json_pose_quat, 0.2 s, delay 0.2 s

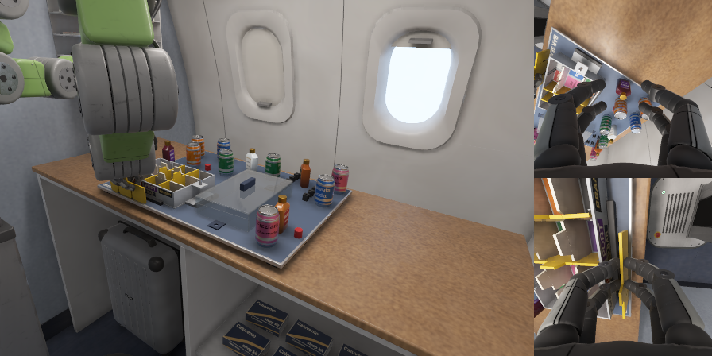R 282 109 72, 19 1 -98, -98 0 -19, 1, tips 18 -9 147, 18 8 148, -18 9 147, -18 -9 147. L 481 321 221, 10 -14 -98, 82 57 0, 49, tips 18 33 146, 18 -33 146, -18 -33 146, -18 33 146. Base. Camera -196 -629 435, 79 48 -38, 54 -84 5
{"right": {"position": [0.282, 0.109, 0.072], "rotation": [0.071, -0.704, 0.704, -0.067], "gripper": 0.001, "thumb": [0.018, -0.009, 0.147], "index": [0.018, 0.008, 0.148], "middle": [-0.018, 0.009, 0.147], "ring": [-0.018, -0.009, 0.147]}, "left": {"position": [0.481, 0.321, 0.221], "rotation": [0.078, 0.460, 0.884, -0.041], "gripper": 0.049, "thumb": [0.018, 0.033, 0.146], "index": [0.018, -0.033, 0.146], "middle": [-0.018, -0.033, 0.146], "ring": [-0.018, 0.033, 0.146]}, "base": [0.000, 0.000, 0.000]}

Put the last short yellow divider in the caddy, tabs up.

{"right": {"position": [0.284, 0.109, 0.094], "rotation": [0.070, -0.707, 0.700, -0.067], "gripper": 0.000, "thumb": [0.018, 0.030, 0.119], "index": [0.018, -0.043, 0.103], "middle": [-0.018, -0.040, 0.104], "ring": [-0.018, 0.040, 0.103]}, "left": {"gripper": 0.050, "index": [0.018, -0.033, 0.147], "ring": [-0.018, 0.032, 0.146]}}
